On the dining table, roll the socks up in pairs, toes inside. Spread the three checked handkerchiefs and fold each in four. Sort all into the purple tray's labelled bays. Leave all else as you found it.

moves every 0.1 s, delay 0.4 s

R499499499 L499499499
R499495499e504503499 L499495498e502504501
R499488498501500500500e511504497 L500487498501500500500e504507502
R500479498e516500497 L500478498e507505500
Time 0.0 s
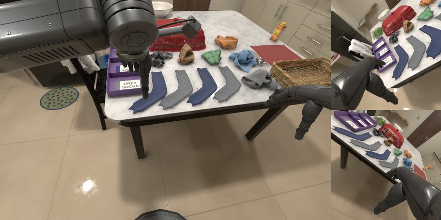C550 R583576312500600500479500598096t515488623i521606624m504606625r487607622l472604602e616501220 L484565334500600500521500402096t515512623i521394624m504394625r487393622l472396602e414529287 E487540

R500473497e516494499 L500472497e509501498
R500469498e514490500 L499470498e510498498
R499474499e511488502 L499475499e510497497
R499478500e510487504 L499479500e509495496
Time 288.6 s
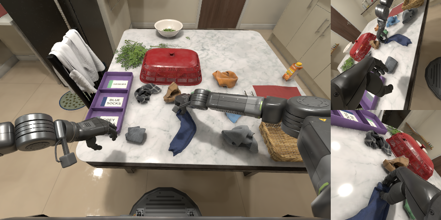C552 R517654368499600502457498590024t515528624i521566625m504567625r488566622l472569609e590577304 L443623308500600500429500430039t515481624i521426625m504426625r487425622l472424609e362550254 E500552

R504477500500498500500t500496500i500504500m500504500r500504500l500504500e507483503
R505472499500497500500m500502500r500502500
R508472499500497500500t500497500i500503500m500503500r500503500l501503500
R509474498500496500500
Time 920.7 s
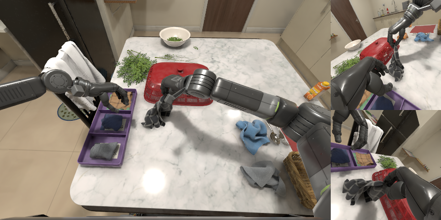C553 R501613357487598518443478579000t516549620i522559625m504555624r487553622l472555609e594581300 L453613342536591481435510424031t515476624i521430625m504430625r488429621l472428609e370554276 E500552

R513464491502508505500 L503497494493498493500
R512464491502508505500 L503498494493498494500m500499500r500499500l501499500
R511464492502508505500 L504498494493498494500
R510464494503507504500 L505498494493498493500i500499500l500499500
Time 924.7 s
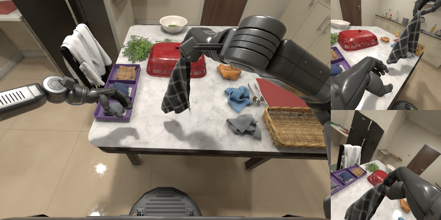C553 R514564348476590536482460590000t516549620i522559625m504555624r487553622l472555609e602564300 L459610334564564458446500416036t515479624i521428626m504428625r487428622l473425609e370559274 E500552

hold
hold
hold
hold
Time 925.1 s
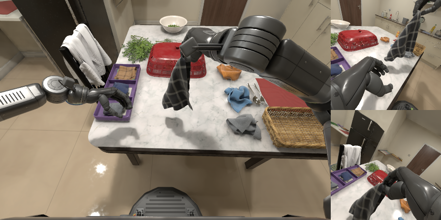C553 R514564348476590536482460590000t516549620i522559625m504555624r487553622l472555609e602564301 L459610334564564458446500416036t515479624i521428626m504428625r487428622l473425609e370559274 E500552

hold
hold
hold
hold
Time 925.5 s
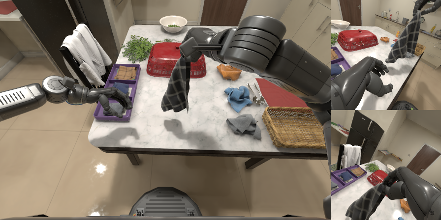C553 R514564348476590536482460590000t516549620i522559625m504555624r487553622l472555609e601564300 L459610334564564458446500416036t515479624i521428626m504428625r487428622l473425609e370559274 E500552

hold
hold
hold
hold
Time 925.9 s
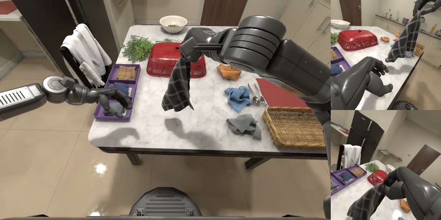C553 R514564348476590536482460590000t516549620i522559625m504555624r487553622l472555609e602564300 L459610334564564458446500416036t515479624i521428626m504428625r487428622l473425609e370559274 E500552

hold
hold
hold
hold
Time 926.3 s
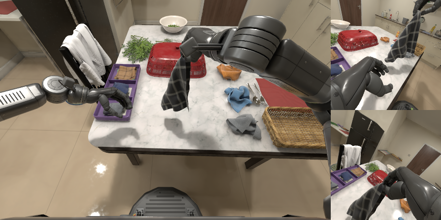C553 R514564348476590536482460590000t516549620i522559625m504555624r487553622l472555609e601564300 L459610334564564458446500416036t515479624i521428626m504428625r487428622l473425609e370559274 E500552

hold
hold
hold
hold
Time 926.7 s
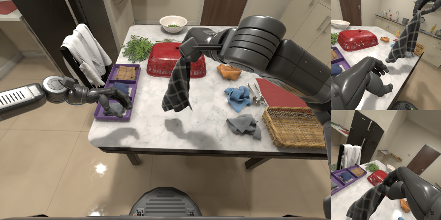C553 R514564348476590536482460590000t516549620i522559625m504555624r487553622l472555609e601564300 L459610334564564458446500416036t515479624i521428626m504428625r487428622l473425609e370559274 E500552

hold
hold
hold
hold
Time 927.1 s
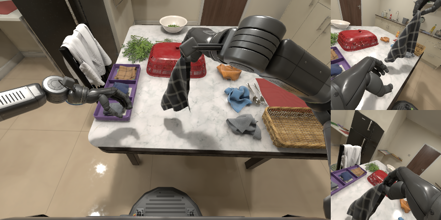C553 R514564348476590536482460590000t516549620i522559625m504555624r487553622l472555609e602564300 L459610334564564458446500416036t515479624i521428626m504428625r487428622l473425609e370559274 E500552

hold
hold
hold
hold
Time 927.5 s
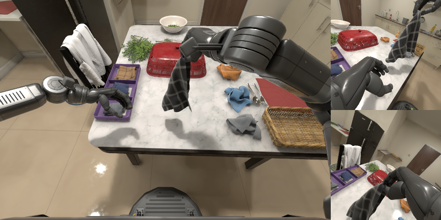C553 R514564348476590536482460590000t516549620i522559625m504555624r487553622l472555609e602564300 L459610334564564458446500416036t515479624i521428626m504428625r487428622l473425609e370559274 E500552

hold
hold
hold
hold
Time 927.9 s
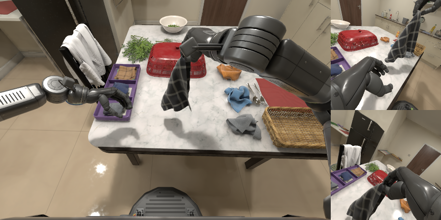C553 R514564348476590536482460590000t516549620i522559625m504555624r487553622l472555609e602564300 L459610334564564458446500416036t515479624i521428626m504428625r487428622l473425609e370559274 E500552

hold
hold
hold
hold
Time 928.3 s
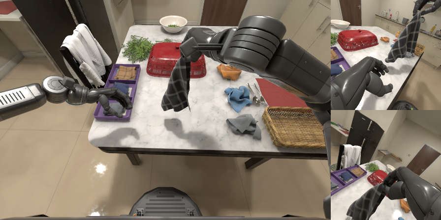C553 R514564348476590536482460590000t516549620i522559625m504555624r487553622l472555609e602564300 L459610334564564458446500416036t515479624i521428626m504428625r487428622l473425609e370559274 E500552

hold
R500500501500505500500 L504499501499496498500m500499500r500499500
R499500503500510500500 L507499503498493496500
R498500504500513500500 L509499504497491495500
R499501504500514500500 L509498504497490495500i500499500l500499500
R499501504500514500500 L509498504497490495500
